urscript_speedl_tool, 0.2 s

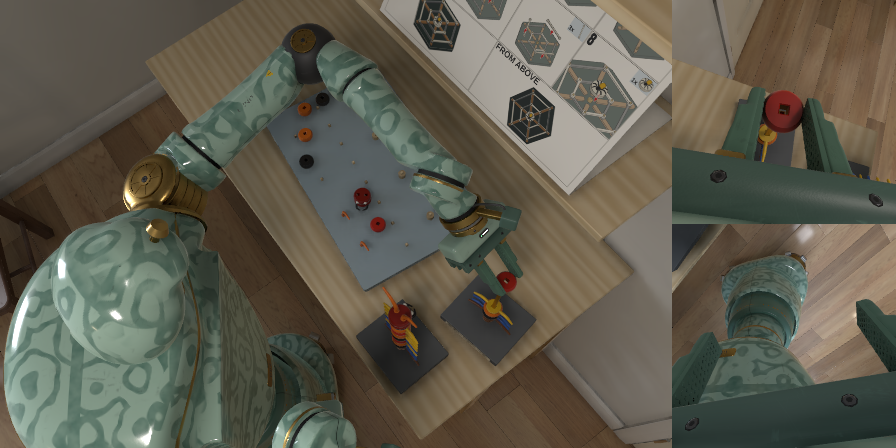R -101 894 29, 0 100 0, 10 0 -99, 110. L 165 925 283, 49 70 -52, -72 -1 -69, 31. Base. Camera 1187, -10 92 39, 99 11 0

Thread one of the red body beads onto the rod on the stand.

speedl(in_tool([0.000, 0.000, 0.000, 0.00, 0.00, 0.00]), a=5) # right
rq_move(0) # right
speedl(in_tool([-0.030, -0.001, 0.032, 0.00, 0.00, 0.00]), a=5) # left
rq_move(205) # left
set_base([0.000, 0.000, 0.00])
